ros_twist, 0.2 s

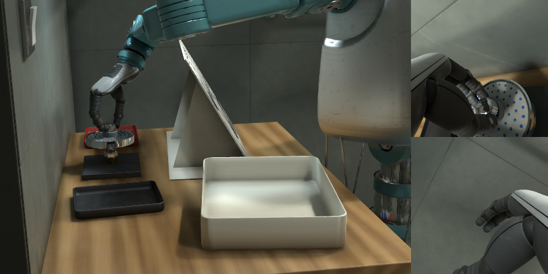R 402 -229 50, 54 1 -84, 78 -38 50, 70, tips 15 4 125, 21 89 125, 4 90 125. L 413 542 109, 0 0 -100, 9 -100 0, 21, tips 15 -28 124, 21 -65 125, 4 -64 124. Base. Camera -837 1308 465, 74 -62 -26, -65 -76 -2

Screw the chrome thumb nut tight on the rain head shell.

right_twist: {linear: {x: 0.000, y: 0.000, z: 0.000}, angular: {x: 0.00, y: 0.00, z: 0.00}}
right_gripper: {position: 0.070}
right_thumb: {thumb_x: 0.000, thumb_y: 0.000, thumb_z: 0.000}
right_index: {index_x: 0.000, index_y: 0.000, index_z: 0.000}
right_middle: {middle_x: 0.000, middle_y: 0.000, middle_z: 0.000}
left_twist: {linear: {x: 0.003, y: -0.003, z: -0.002}, angular: {x: 0.01, y: 0.00, z: -1.86}}
left_gripper: {position: 0.007}
left_thumb: {thumb_x: 0.000, thumb_y: 0.000, thumb_z: 0.000}
left_index: {index_x: 0.000, index_y: 0.000, index_z: 0.000}
left_middle: {middle_x: 0.000, middle_y: 0.000, middle_z: 0.000}
cmd_vel: {linear: {x: 0.000, y: 0.000}, angular: {z: 0.00}}
